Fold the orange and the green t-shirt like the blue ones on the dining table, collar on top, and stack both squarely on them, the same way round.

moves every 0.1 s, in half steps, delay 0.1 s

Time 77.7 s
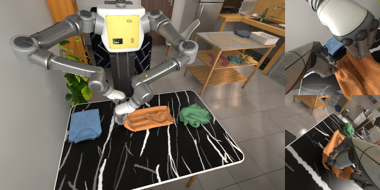C542 R468655396495600499597505523000t518546635i526557636m503555635r489550631e367569402 L475655369493600498597507523000t517460634i525448635m507449635r489449632e564576430

R519486508t506544473 L521486506499500504500t506456475
R532480511499500504500t506544473 L532478508t506456475
R537478512498500506500t506544473 L536476509498500506500t506456475
R535476514498500506500t506544473i493472485 L536476509498500506500t506456475
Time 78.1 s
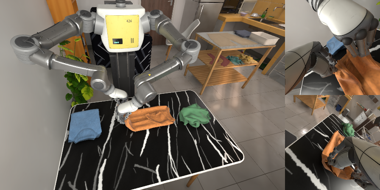C542 R471653396494600499597506523000t518546635i526557636m503555635r489550631e370568401 L477653370492600498597509523000t517460634i525448635m507449635r489449632e568576432

R534476512499500504500t506544473 L535476511501500506500t506456475
R535476514499500504500t506544473e538488485 L534476509501500506500t506456475
R534476512499500504500t506544473e541482485 L535478511499500504500t506456475
R535476511499500504500t506544473e543488486 L536476509498500506500t506456475
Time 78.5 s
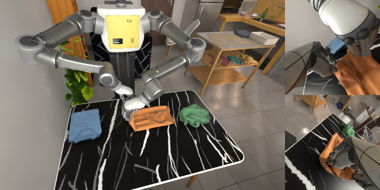C542 R479648399489599498597511523000t518546634i526557636m503555635r489550631e378566398 L486648372487599497597513523000t517460634i525448635m507449635r489449632e576575436

R534478512498500506500t506544473e541492487 L534478509499500507500t506456475
R535480514498500506500t506544473e544490487 L535480508501498506500t506456475
R537486512499500504500t506544473 L538486510501500506500t506456475
R540490512499500504500t506544473 L540492512498500506500t506456475
